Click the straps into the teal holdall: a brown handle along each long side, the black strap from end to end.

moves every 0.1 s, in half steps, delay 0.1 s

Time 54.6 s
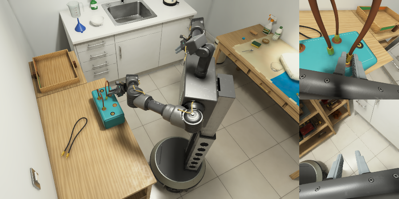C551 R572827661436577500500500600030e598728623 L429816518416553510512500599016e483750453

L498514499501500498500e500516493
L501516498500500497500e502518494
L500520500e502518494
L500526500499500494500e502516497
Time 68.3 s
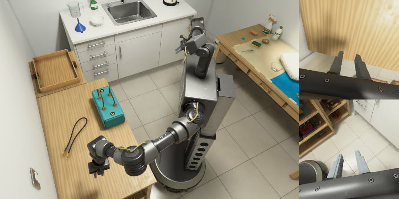C551 R572827661436577500500500600030e599728623 L432817354491598480593515533030e485721344

L485554442484514478500
L489546457489510485500
L493534473493506493500
L495524484
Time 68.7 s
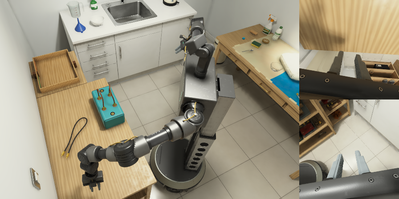C551 R572827661436577500500500600030e599727623 L428828340507595468597501523030e476731357

L499514492
L501506496
hold
L500500500498500499500
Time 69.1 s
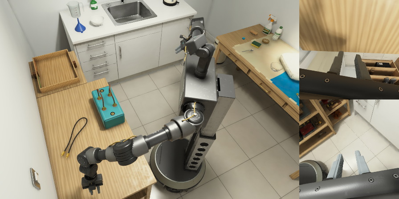C551 R572827661436577500500500600030e599727623 L428832338507594467598500522030e475734359

hold
L499500502500500500500
hold
B503500495
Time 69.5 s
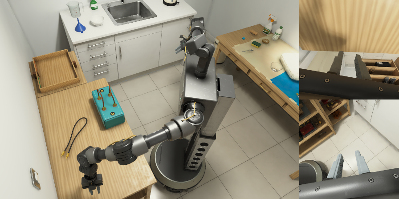C551 R572827661436577500500500600030e599728623 L428832338507594467598500522030e475735360

B512500482
R500500500 B524499464
R498502503 L491502506 B533498449
B539498440
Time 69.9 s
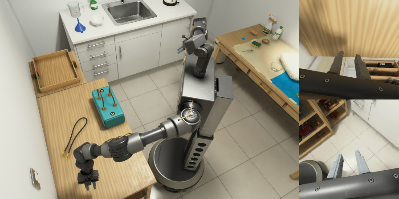C551 R579826662436576504506500600030e602727623 L417831347505594467599501516030e464734366

R498504503 L496502505 B543498437
B541498439
R504500498 L503498500 B536498445
B527499458
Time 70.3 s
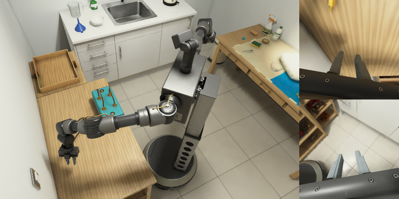C551 R598827665438577516524500597030e615728622 L379832387499594466600500497030e431735396

R503500500 B517499475
R501498498 L505498494
R500496497 L504498491
R501496496
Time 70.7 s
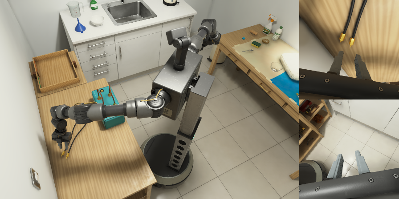C551 R607827666439577521533500594030e620728620 L365832407496594466599500489030e417735412

L501500498
hold
hold
hold
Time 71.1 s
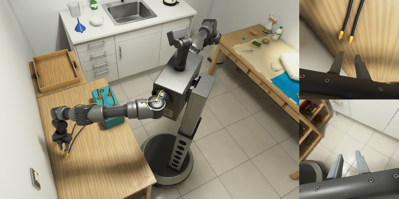C551 R607827665439577521533500595030e620728620 L366832406496594466599500489030e418735411

hold
L502512497
L502526497
L502540497e502540501
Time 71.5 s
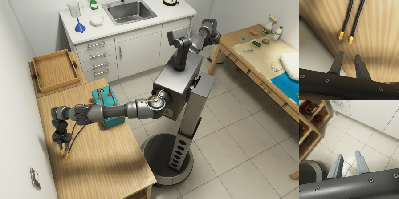C551 R607827665439577521533500595030e620728620 L366833406496594466599500489030e418735411

L501550498e504546508
L502558497
L501554498
L501546498
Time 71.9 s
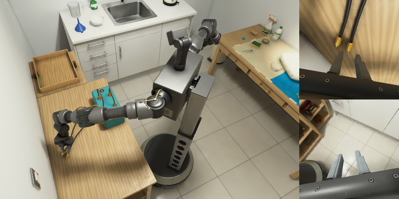C551 R607827665439577521533500595030e620728620 L367843405496594466599500489030e418744414

L500536500
L499528502
L502520501
L500512500
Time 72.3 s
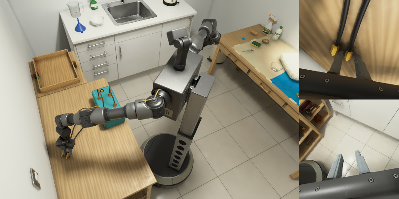C551 R607827665439577521533500595030e620728620 L367852405496594466599500489030e420753418

L500506497
hold
L500502500
L500502500500500500470
hold
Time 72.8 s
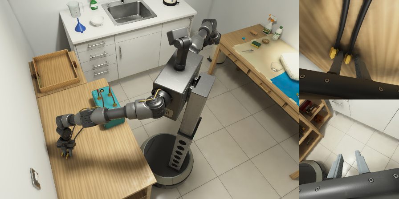C551 R607827665439577521533500595030e620728620 L367853405496594466599500489030e420753418

hold
hold
hold
hold
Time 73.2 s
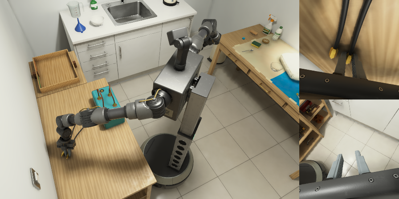C551 R607827665439577521533500595030e620728620 L367853405496594466599500489016e420753418

L497484498
L496462495
L498434499
L503414507503498500500
L506396522516498502500
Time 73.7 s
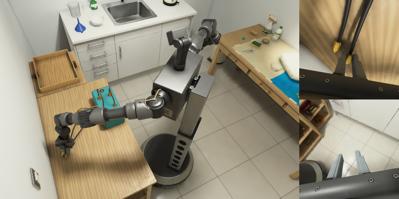C551 R607827665439577521533500595030e620728620 L367846405496594466599500489016e419746414

L512388541532496503500
L522392565542494503500
L532404582546496504500
L542420599549496504500
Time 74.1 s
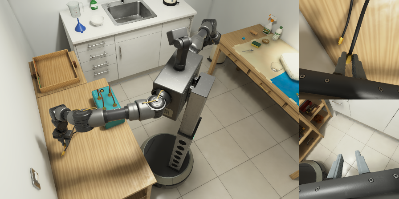C551 R607827665439577521533500595030e620728620 L369823414494599485600505492016e421728396

L551434611550494502500
L560448615552494500500
L569460617552496500500
L578472614553496499500
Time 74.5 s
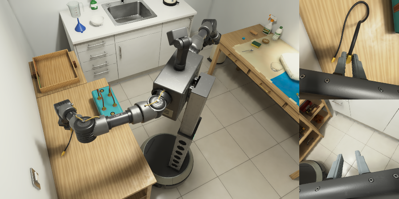C551 R607827665439577521533500595030e620728620 L380808436491598520599510498016e427724380

L586478609556496498500e533530440
L594486603558496498500e537538443
L602490594561496497500e540548445
L608494583565496495500e544552446
